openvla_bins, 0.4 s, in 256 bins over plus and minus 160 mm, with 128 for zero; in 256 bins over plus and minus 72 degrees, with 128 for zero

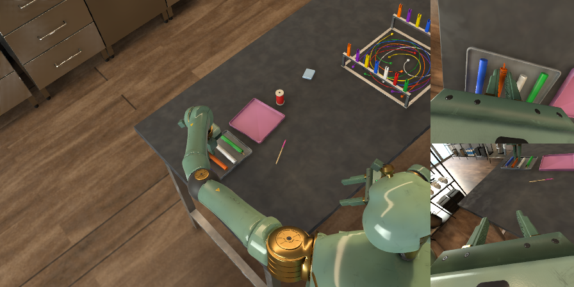R 389 145 1423, -75 20 62, 22 -82 53, 60. L -20 37 1682, 15 56 81, 72 -63 30, 14. Camera 1399, -16 -57 -81

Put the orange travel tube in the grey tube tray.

128 128 128 128 128 128 138 128 128 128 128 128 128 65
